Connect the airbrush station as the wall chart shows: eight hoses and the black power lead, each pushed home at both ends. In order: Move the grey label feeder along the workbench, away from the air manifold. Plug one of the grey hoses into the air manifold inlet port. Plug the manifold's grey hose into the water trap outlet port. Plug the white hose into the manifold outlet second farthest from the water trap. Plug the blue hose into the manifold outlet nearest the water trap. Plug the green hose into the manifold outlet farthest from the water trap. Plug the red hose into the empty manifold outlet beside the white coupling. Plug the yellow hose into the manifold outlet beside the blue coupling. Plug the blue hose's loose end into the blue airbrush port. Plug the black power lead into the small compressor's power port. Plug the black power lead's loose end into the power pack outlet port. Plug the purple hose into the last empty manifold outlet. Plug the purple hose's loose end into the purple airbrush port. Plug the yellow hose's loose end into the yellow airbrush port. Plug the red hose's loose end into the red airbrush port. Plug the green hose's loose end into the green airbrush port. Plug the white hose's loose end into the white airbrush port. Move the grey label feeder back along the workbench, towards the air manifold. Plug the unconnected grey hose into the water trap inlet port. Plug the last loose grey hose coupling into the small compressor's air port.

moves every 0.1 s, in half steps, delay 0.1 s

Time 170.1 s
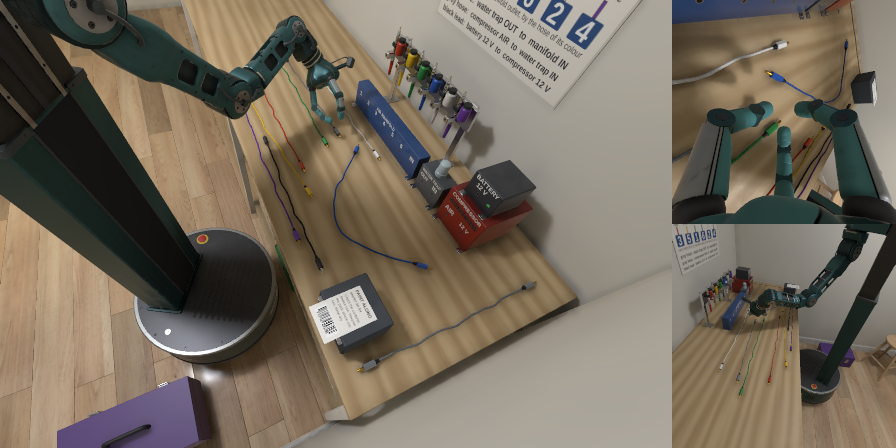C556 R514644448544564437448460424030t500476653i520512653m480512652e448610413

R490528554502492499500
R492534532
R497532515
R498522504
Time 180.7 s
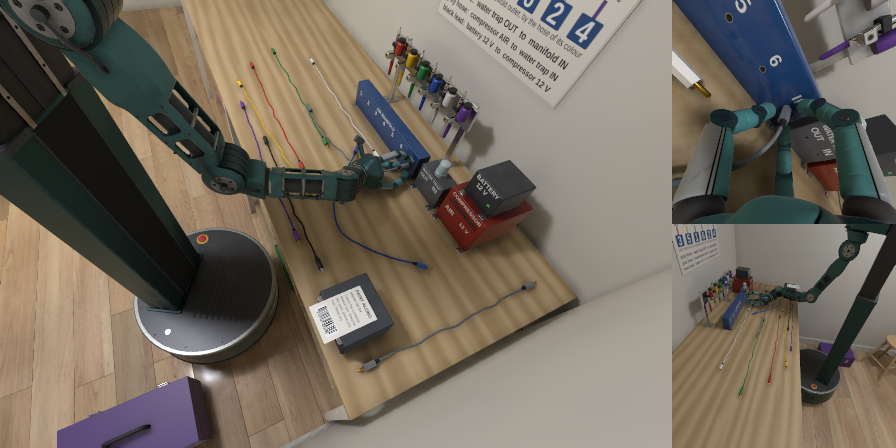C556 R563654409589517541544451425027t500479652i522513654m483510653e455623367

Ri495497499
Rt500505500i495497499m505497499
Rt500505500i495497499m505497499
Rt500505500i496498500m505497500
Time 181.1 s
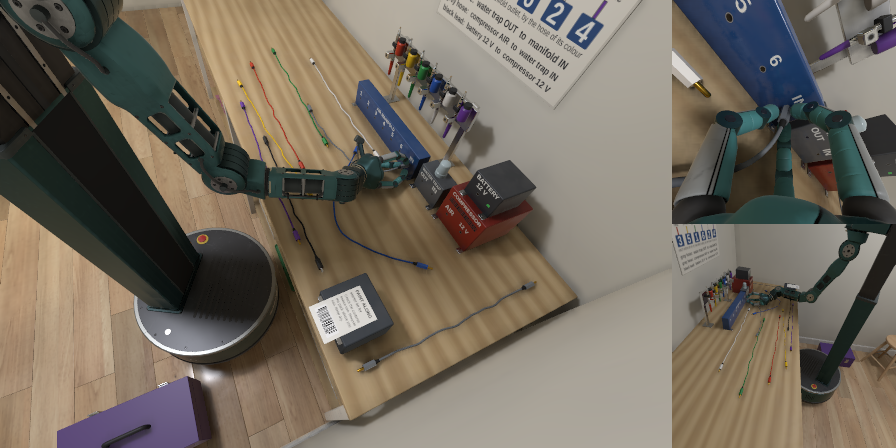C556 R563654409589518541544451425015t500485652i515509652m487507653e455623367

Rt500505500i496498500
Rt500502499i499499500m502499499
Rt500517491i480489488m521488486
Rt500530479i465480470m536479467
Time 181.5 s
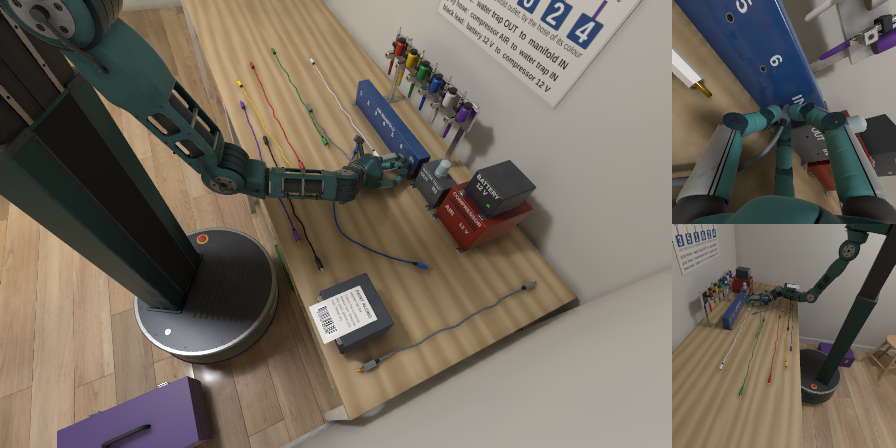C556 R563654408589518541544451425009t500488653i512507653m490506654e454623367

Rt500538469i457475454m543475451
R504500502t500536473i460477459m541476456
R507500502t500530479i465480468m536479465
R512498506t500529480i466480470m535480467
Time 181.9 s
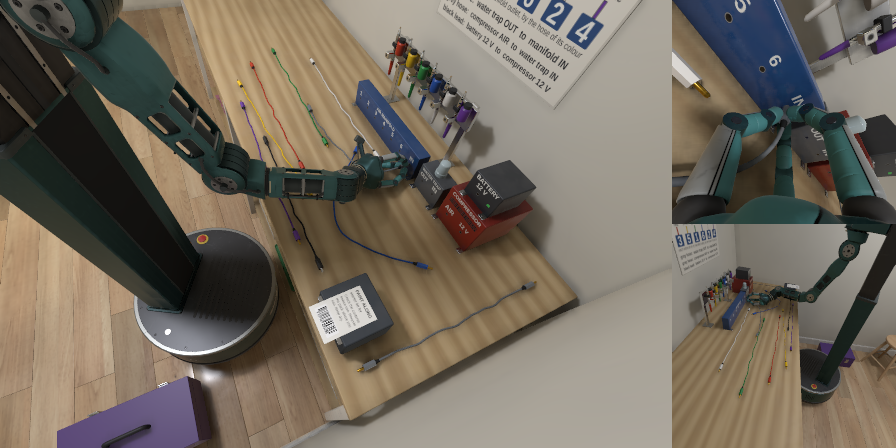C556 R563654409589518541544451425005t500490652i510506651m492505652e455623367

R518498509t500532476i463478464m538478461
R523498509t500535473i460477459m541476456
R527496511499500498500t500537471i459476456m542476453
R529496513
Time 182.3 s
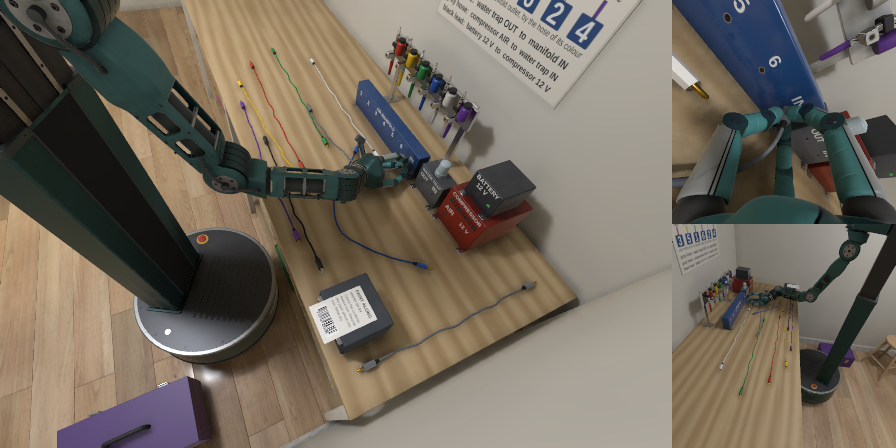C556 R564654409589518541545451425004t500490652i510506651m492505652e456623367

R523496509t500536471
R524496511
hold
hold
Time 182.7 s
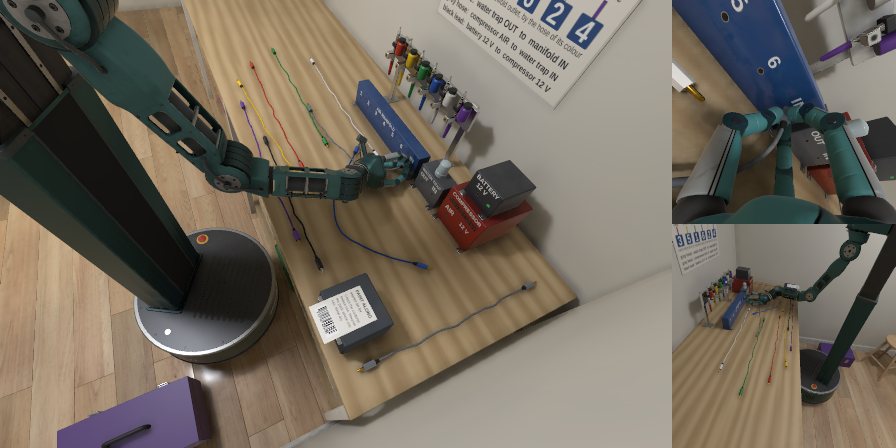C556 R565654409589518541545451425004t500490651i510506651m492505652e457622368

R512498506t500533475i462478463m539477460
R500502500t500516489i478487483m522487481
R499502498t500495498i501500498m498501497
R496502498t500487501i510506502m488507501
R489500496t500486502i511506502m487508502
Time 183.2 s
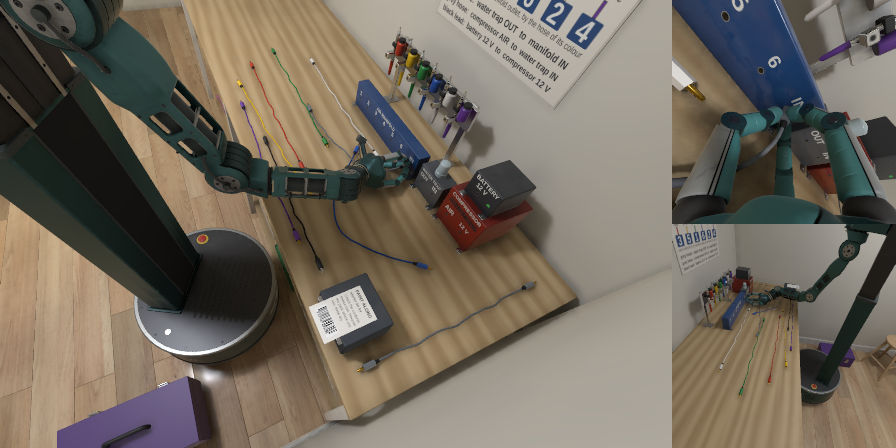C556 R565654409589517541544451425007t500488651i511506651m491505651e456623368

R482498494i511506502m489507502
R473490489t500494501i504502501m496502501
R462482482i499500500
R450464476t500499500i498499500m501499500
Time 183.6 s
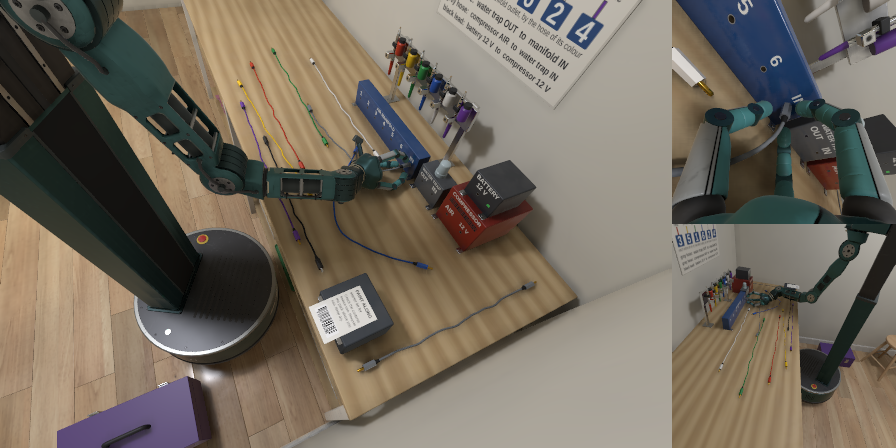C556 R561654408589518541544451425034t500474653i522513653m478512653e452624367

R444448481500498500500t500501500
R440442512498488501500t500503500
R441450548494478505500
R439470578491468508500t500502500
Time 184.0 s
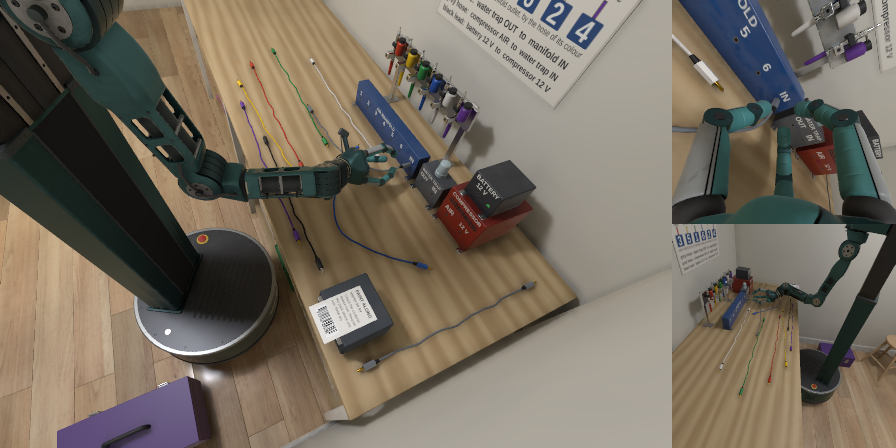C556 R550644405588519544547451427032t500474653i520512653m479512653e441628366

R438492592489462509500
R436504596486460509500
R435506594486458509500
R435508594486458509500
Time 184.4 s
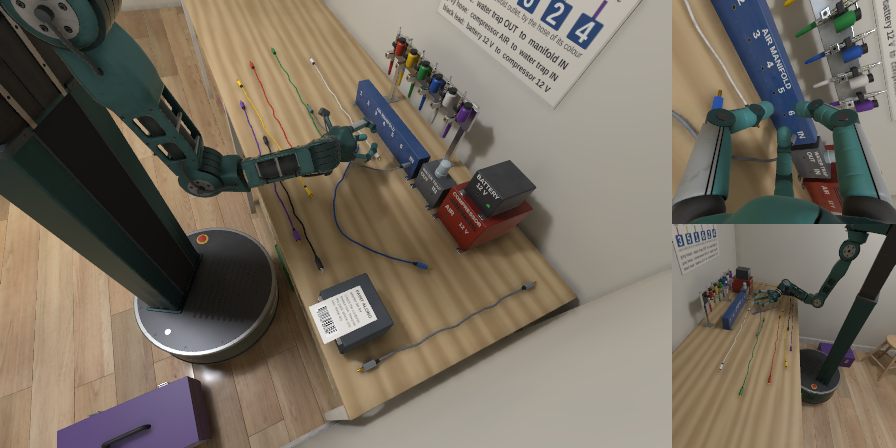C556 R536641424573528562566449445031t500476653i520512653m479512653e441628368

R436510596486458509500
R436510596485458510500
R436506596485458510500
R438508595486460509500
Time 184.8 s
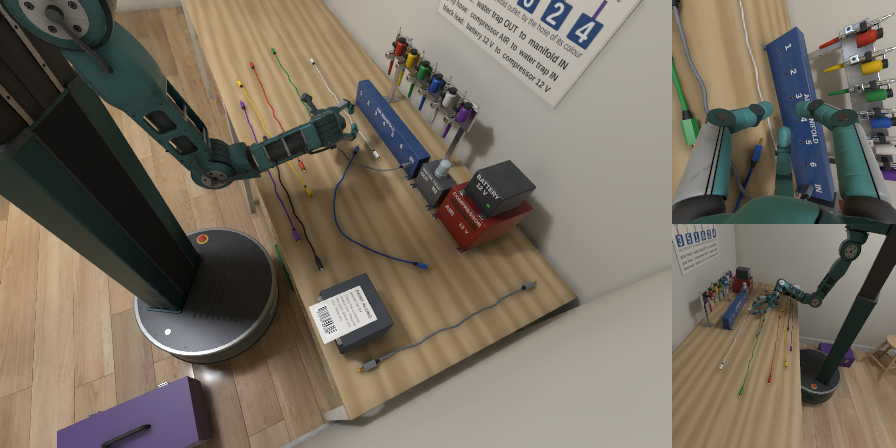C556 R521643444550539577582449473031t500476653i520512653m479512653e446626374

R437510597485460507500
R440510598485460507500
R442510599485460507500
R442512599484460505500
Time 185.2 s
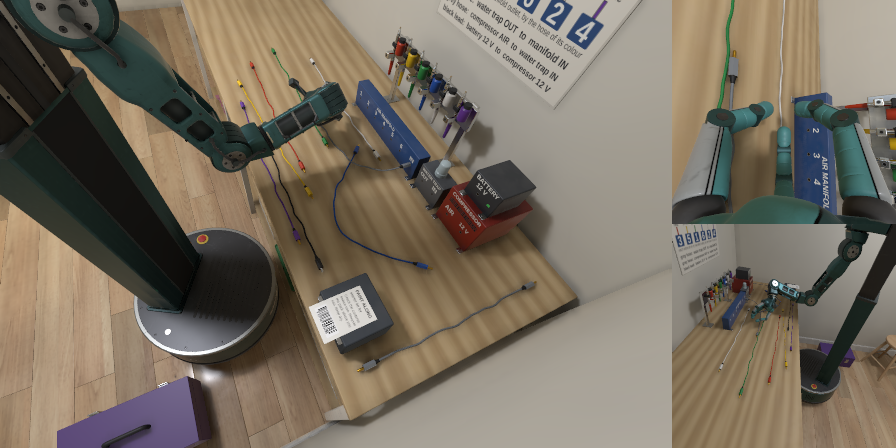C556 R508646465524550583588452503031t500476653i520512653m479512653e453621384

R441512595484460505500
R440512585487464506500
R443514572488470504500
R449520554490476503500
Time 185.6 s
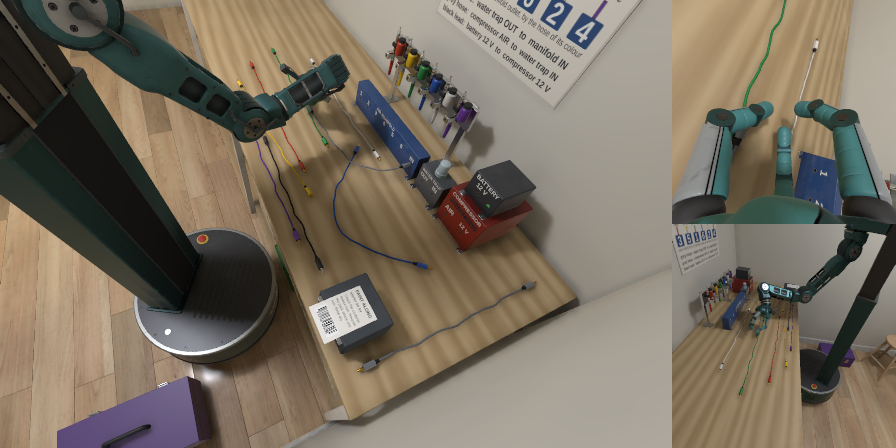C556 R494649484499559580585458532031t500476653i520512653m479512653e460612400

R459526541491480502500
R473532524494488502500
R485532510497494500500
R496520501500498500500
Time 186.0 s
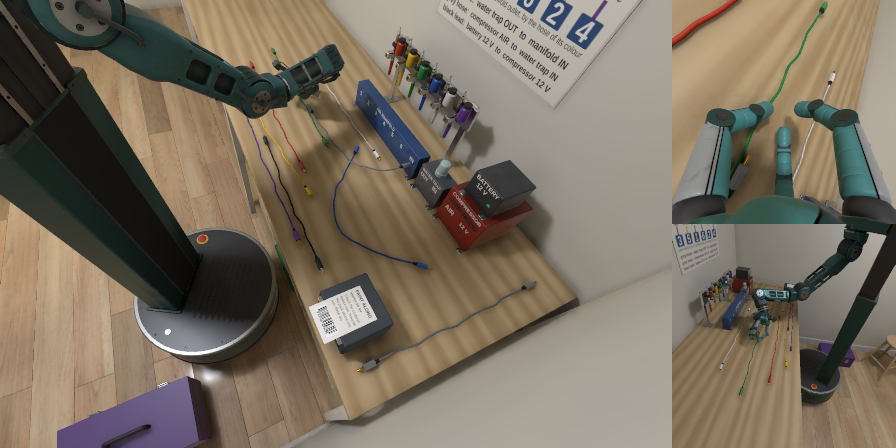C556 R485654494486564576580462547031t500476653i520512653m479512653e462605410

R499506498
hold
hold
R500508500
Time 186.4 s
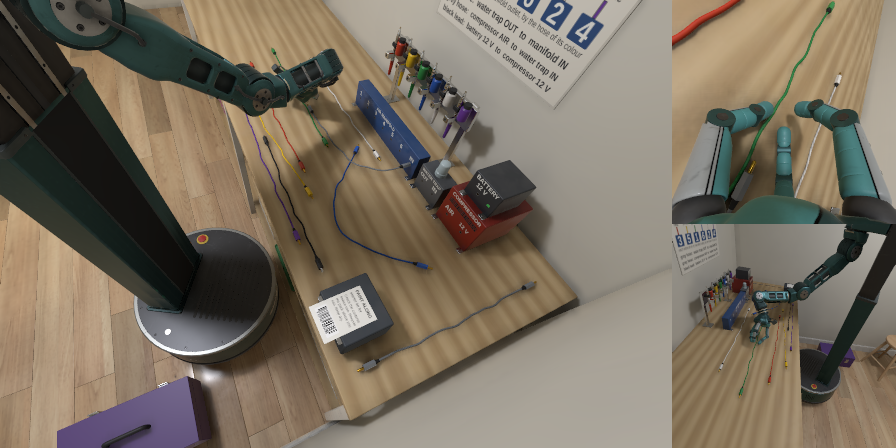C556 R484657494486564575579462548031t500476653i520512653m479512653e462605410

R500514500
R500512500
R499508498
R491506495
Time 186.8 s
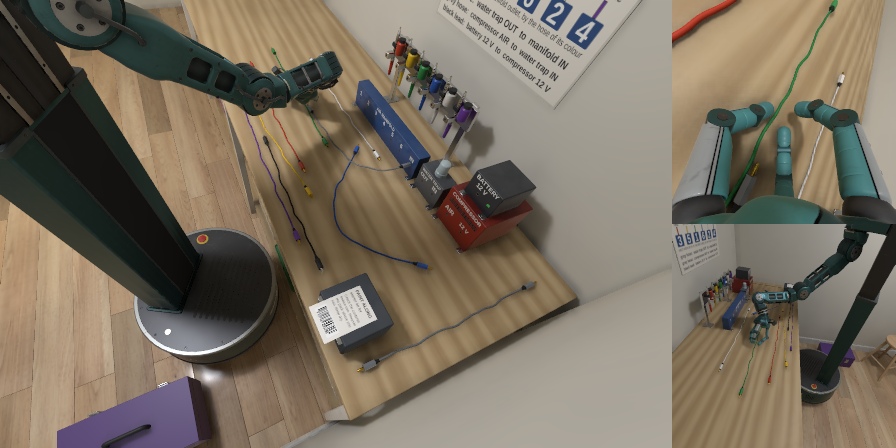C556 R484659494486564575579462548030t500477652i520512653m479512653e463604410

R480506491t500499500
R465506485
R454504478t500497501
R450504476
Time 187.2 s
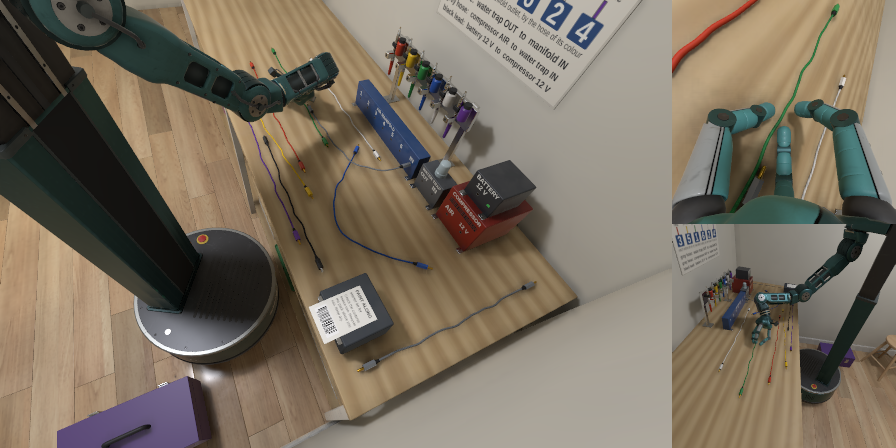C556 R481659492486564576579461547028t500479652i520512653m480511652e459608408

R451504478t500496501
R459504482
R469504484t500495501
R485500491t500495502
